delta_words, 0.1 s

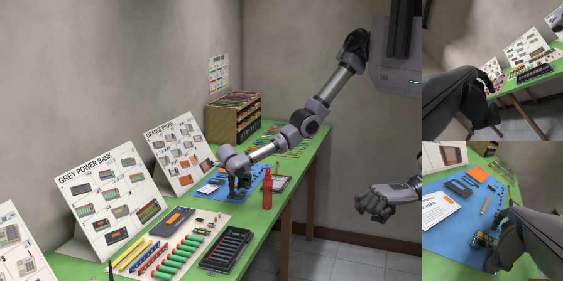R 91 738 1652, 0 100 0, 50 0 86, 25, tips 15 19 109, 23 74 110, 5 44 74, -11 40 66, -27 38 59. L 402 555 1058, -50 87 -1, 86 50 3, 10, tips 16 -29 108, 22 -64 110, 5 -43 74, -11 -40 66, -27 -37 59. Base. Camera 758, -1 30 96, 100 2 0

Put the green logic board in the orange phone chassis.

R down 13 near 1 cw 1 open 1t500500500i500500500m500500499r500500500l500500500 L right 0 open 1t500501500i500500500m500500500r500500500l500499500 B500500500
